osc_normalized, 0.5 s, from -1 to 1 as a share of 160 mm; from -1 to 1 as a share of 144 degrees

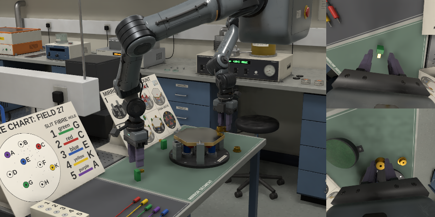R 252 -162 82, 0 0 -100, -100 7 0, 25. L 383 330 76, 0 0 -100, 89 -46 0, 44. Base. Camera -481 1535 695, 51 -82 -27, -85 -52 -2

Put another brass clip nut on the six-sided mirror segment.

[0.087, 0.112, 0.434, 0.001, 0.000, 0.163, 1.00, 0.000, 0.000, 0.000, 0.000, 0.000, 0.000, 0.06, 0.000, 0.000, 0.000]
